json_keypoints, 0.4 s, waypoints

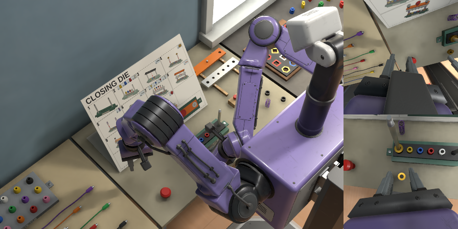R 324 52 46, 48 13 -87, 26 -97 0, 44. L 430 262 132, 0 0 -100, -50 -87 0, 33. Base. Camera -234 704 1496, 43 -39 -81, -69 -72 -2
{"right": {"points": [266.6, 36.5, 150.5, 316.3, 82.5, 46.5, 332.5, 21.0, 46.4]}, "left": {"points": [429.8, 262.6, 251.8, 416.2, 239.4, 131.8, 442.9, 285.5, 131.8]}, "base": [0.0, 0.0, 0.000]}

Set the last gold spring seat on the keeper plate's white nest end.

{"right": {"points": [266.7, 36.6, 123.6, 316.3, 82.8, 19.6, 332.5, 21.3, 19.5]}, "left": {"points": [430.0, 262.6, 251.8, 416.5, 239.0, 131.9, 442.7, 285.4, 131.7]}, "base": [-0.1, 0.0, 0.000]}
